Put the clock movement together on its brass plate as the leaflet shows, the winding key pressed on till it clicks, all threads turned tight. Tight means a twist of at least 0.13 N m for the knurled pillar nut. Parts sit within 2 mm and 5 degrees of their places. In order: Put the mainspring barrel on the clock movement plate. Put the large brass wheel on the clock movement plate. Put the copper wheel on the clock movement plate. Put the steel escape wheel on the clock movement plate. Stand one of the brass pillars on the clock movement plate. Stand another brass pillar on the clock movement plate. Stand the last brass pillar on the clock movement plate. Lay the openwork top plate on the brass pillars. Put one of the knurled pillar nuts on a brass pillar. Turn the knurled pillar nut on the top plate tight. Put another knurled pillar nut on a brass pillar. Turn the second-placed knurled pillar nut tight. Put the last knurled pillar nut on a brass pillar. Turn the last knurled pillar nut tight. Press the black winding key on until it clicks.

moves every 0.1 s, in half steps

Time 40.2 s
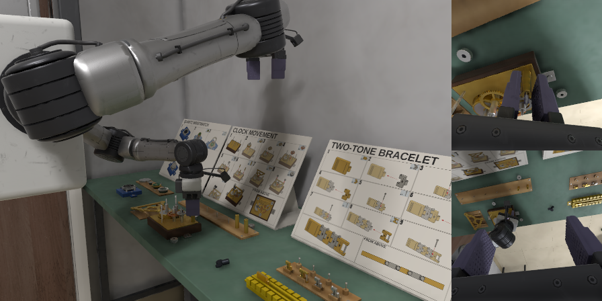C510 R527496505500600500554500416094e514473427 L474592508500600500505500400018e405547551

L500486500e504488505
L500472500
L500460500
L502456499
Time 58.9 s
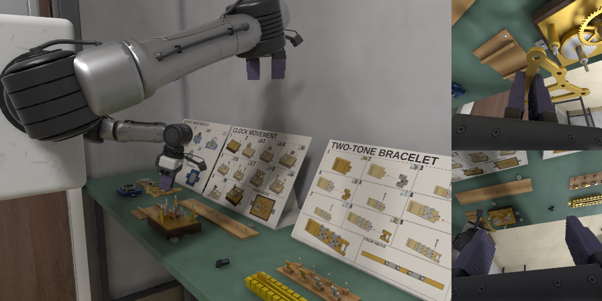C510 R527496505500600500554500416094e514473427 L451581537474596508473500404009e384533562

L558486433500572500500e585478497
L557494434500572500500e584478493
L557498437500568500500e580490486
L548500445498558501500e566500482
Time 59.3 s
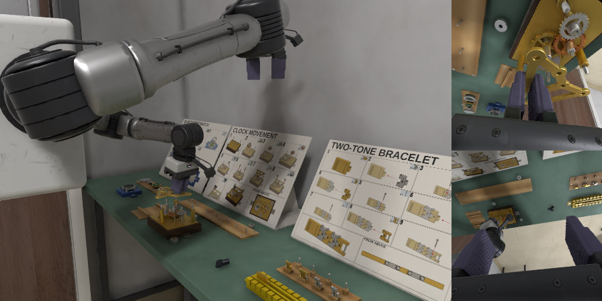C510 R527496505500600500554500416094e514473427 L463580523481596520429500430009e402529560

L538502456498546501500e549504484
L522512473499530498500e529506488
L511518488499514498500
L502514496
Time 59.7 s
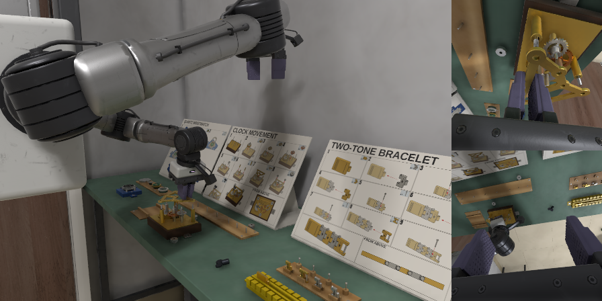C510 R527496504500600500554500416094e514473427 L467582518485596523417500444009e409531557

L500504500500500500500
hold
hold
L500506500
L503514500
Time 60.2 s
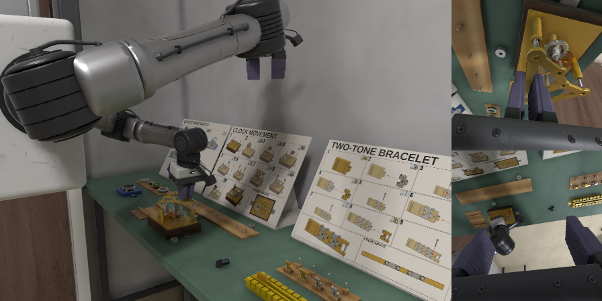C510 R527496505500600500554500416094e514473427 L467583518485596523417500444009e409531557

L502518499
L500516500
L500516500
L500516500
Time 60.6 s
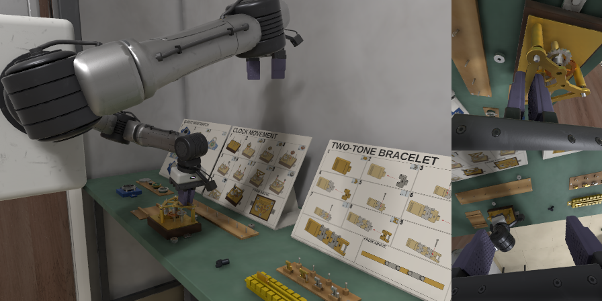C510 R527496505500600500554500416094e514473427 L467587518485596523417500444009e409533556

L500510500
hold
hold
hold
hold
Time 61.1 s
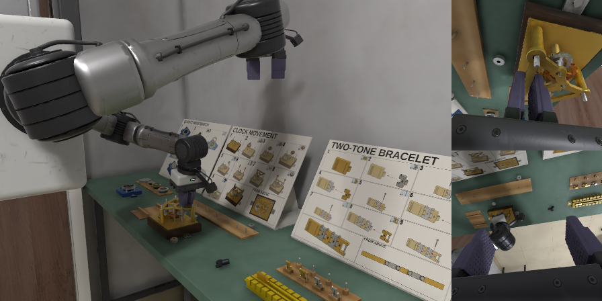C510 R527496505500600500554500416094e514473427 L467588518485596523417500444009e409534556

hold
hold
L500502500500500500510
L500502500500500500507
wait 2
L499498498
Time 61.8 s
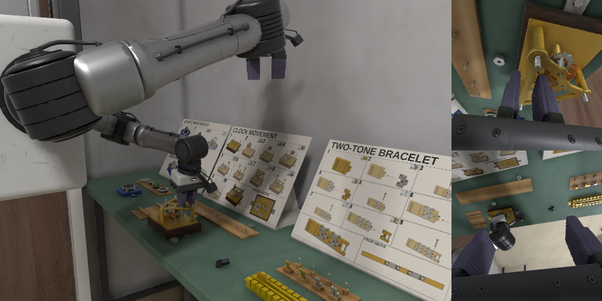C510 R527496505500600500554500416094e514473427 L467588518485596523417500444019e409534556

L499488498
L500476500
L501468502
L500468503500492500500
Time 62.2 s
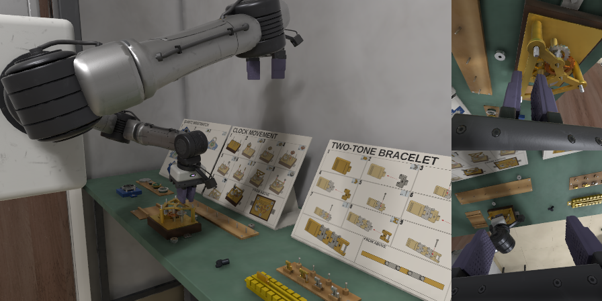C510 R527496505500600500554500416094e514473427 L467584518485596523417500444016e409532557

L501472504499480498500e501482504
L504480510497458497517e498480507
L506490519496430495500
L507498526495406494500
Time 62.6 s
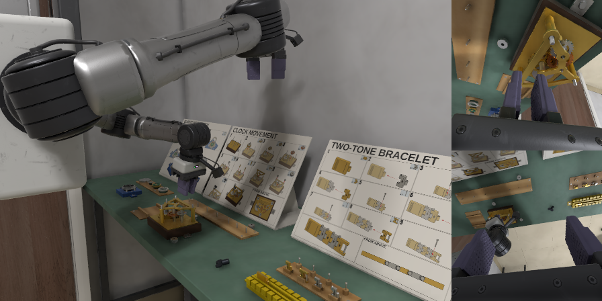C510 R527496505500600500554500416094e514473427 L468579520481597516438501421016e409529558

L508502527495394491500
L511516528498388489500
L512538529501388489500
L511560528502398490500
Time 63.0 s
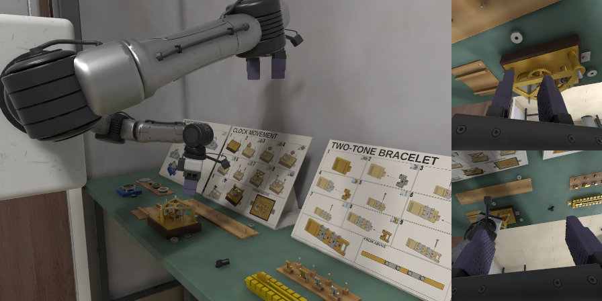C510 R527496505500600500554500416094e514473427 L470583526483599498514501401033e402534558

L510572523501416492500e478532493
L507566518502440493500
L505548512502462496500
L502528506502478499500
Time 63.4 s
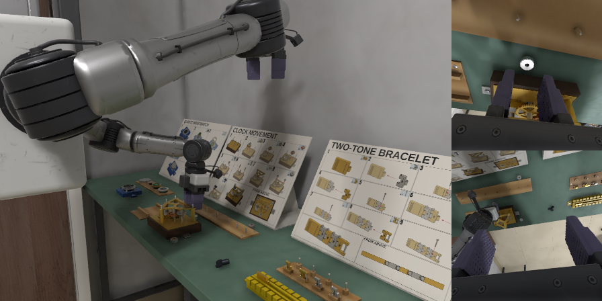C510 R527496505500600500554500416094e514473427 L472596530490599492558500419033e399540557

hold
L500502500
hold
hold
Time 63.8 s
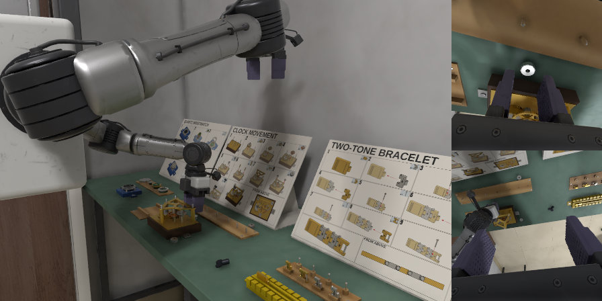C510 R527496505500600500554500416094e514473427 L472598531490599493561500421033e398541556

L502514499
L503526500
L501532502
L500530500500500500467
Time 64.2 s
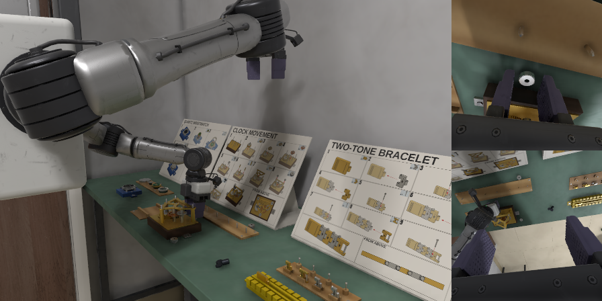C510 R527496504500600500554500416094e514473427 L472603531490599492561500421033e399543555

L500520500
L500510500
hold
hold
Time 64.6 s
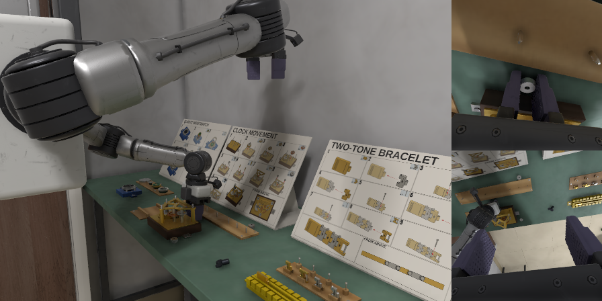C510 R527496505500600500554500416094e514473427 L472605531490599492561500421018e399544555

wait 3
L500488500
L500476500
L501466502
L498460501500498500500
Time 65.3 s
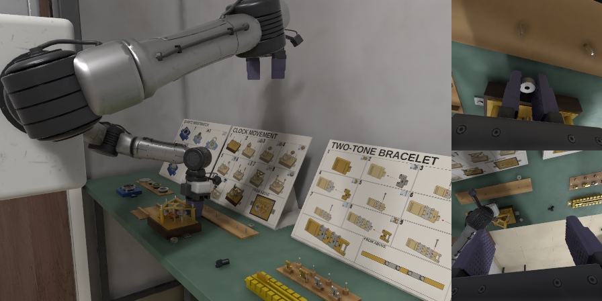C510 R527496505500600500554500416094e514473427 L472601531490599493561500421018e399542555

L497456500500488500500
L494454500500472500500
L487456498500448500500
L482456497500424500500e468486512
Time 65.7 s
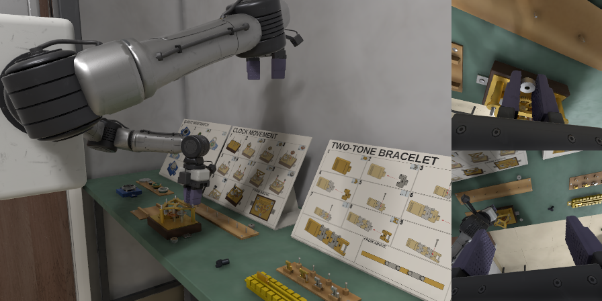C510 R527496505500600500554500416094e514473427 L471592531492599491572500431018e396540557

L476456497500408500500e461486513
L475454498500400500500e460488511
L475462498500396500500
L475472498500396500500
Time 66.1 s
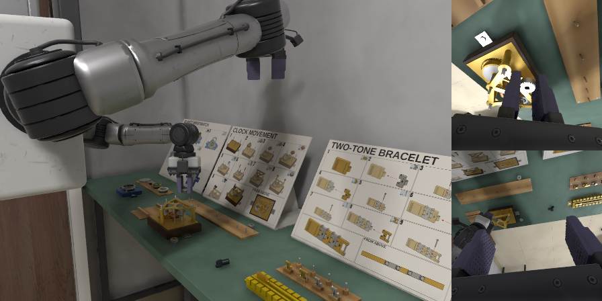C510 R527496505500600500554500416094e514473427 L466583530499599488600500492018e387537560

L475486498498396501500
L476494500500400500500
L480502501500416500500
L484506500500436500500
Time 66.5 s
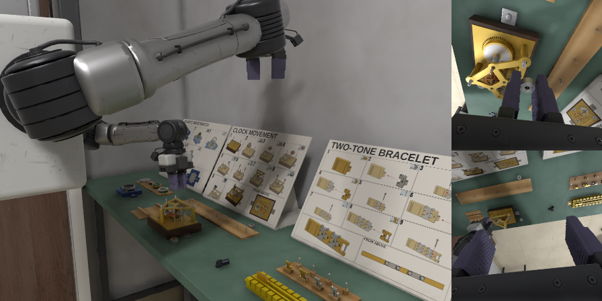C510 R527496505500600500554500416094e514473427 L460580530508599491575500567018e379538560

L492514499500462500500
L497520500500484500500
L499516498
L500506500500498500500
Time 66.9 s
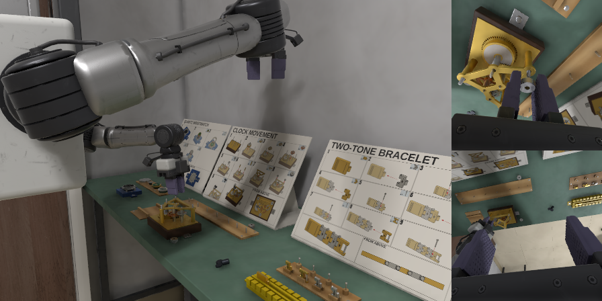C510 R527496504500600500554500416094e514473427 L459583530509599492562500579018e377540559

hold
hold
L500504500
L501510502e500496503
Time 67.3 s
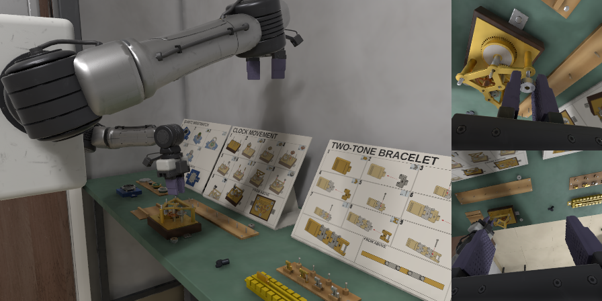C510 R527496505500600500554500416094e514473427 L459584530509599493561500579018e377540559

L501512502
L501510502
L500510500
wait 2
L500504500
L499498498
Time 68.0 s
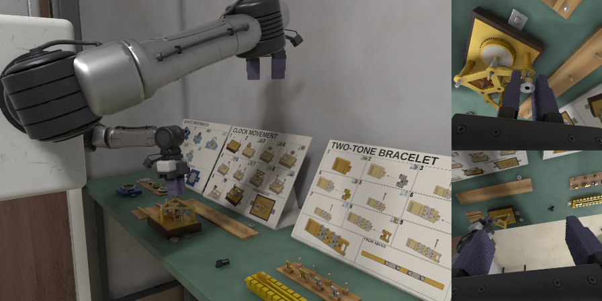C510 R527496505500600500554500416094e514473427 L459584530509599493561500579018e378540559

L499502498
L500508500
L500510500
hold
hold
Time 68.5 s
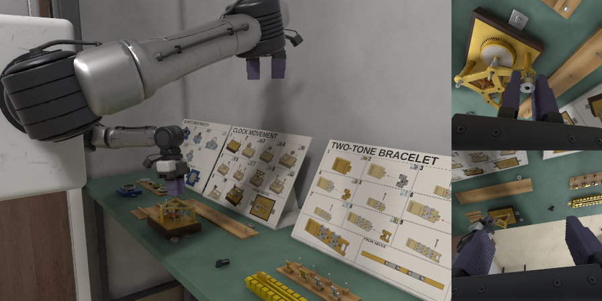C510 R527496505500600500554500416094e514473427 L459584530509599493561500579018e377540559

L500504500
L500498500
L498498501
L498500501
L498506501
L500510500
